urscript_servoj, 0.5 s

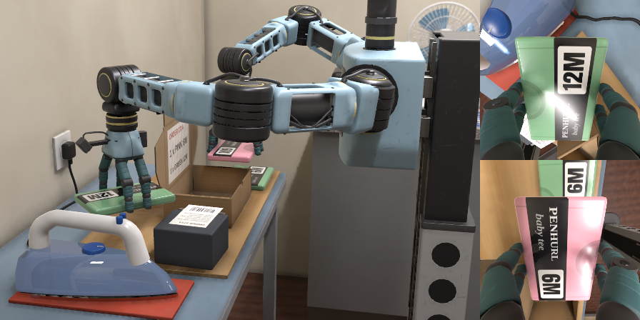R joints 118 46 -117 120 -77 76 68, 400 -154 125, 0 -1 -100, -100 0 0, 106, tips 19 -60 132, 19 62 131, -19 62 132, -19 -61 132. L joints 97 53 -94 88 -87 91 -8, 526 288 137, 1 0 -100, 73 -69 0, 108, tips 19 63 131, 19 -61 132, -19 -61 132, -19 62 132. Torso joints 691. Base. Camera 55 1426 561, 20 -94 -28, -98 -21 0
servoj([2.0562, 0.8059, -2.0373, 2.1010, -1.3387, 1.3284, 1.1873]) # right
rq_move(13) # right
set_thumb([0.019, -0.060, 0.132]) # right
set_index([0.019, 0.062, 0.131]) # right
set_middle([-0.019, 0.062, 0.132]) # right
set_ring([-0.019, -0.061, 0.132]) # right
servoj([1.6899, 0.9285, -1.6440, 1.5427, -1.5103, 1.5875, -0.1473]) # left
rq_move(9) # left
set_thumb([0.019, 0.063, 0.131]) # left
set_index([0.019, -0.061, 0.132]) # left
set_middle([-0.019, -0.061, 0.132]) # left
set_ring([-0.019, 0.062, 0.132]) # left
set_torso([0.691])
set_base([0.000, 0.000, 0.0000])

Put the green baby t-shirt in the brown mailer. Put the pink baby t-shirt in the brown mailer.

servoj([1.9481, 0.3162, -1.9347, 1.7693, -1.2519, 1.2798, 1.3368]) # right
rq_move(46) # right
set_thumb([0.019, -0.054, 0.133]) # right
set_index([0.019, 0.056, 0.133]) # right
set_middle([-0.019, 0.056, 0.133]) # right
set_ring([-0.019, -0.056, 0.134]) # right
servoj([1.7034, 1.1037, -1.6414, 1.8786, -1.5016, 1.6001, 0.4525]) # left
rq_move(42) # left
set_thumb([0.019, 0.061, 0.132]) # left
set_index([0.019, -0.055, 0.134]) # left
set_middle([-0.019, -0.055, 0.134]) # left
set_ring([-0.019, 0.053, 0.134]) # left
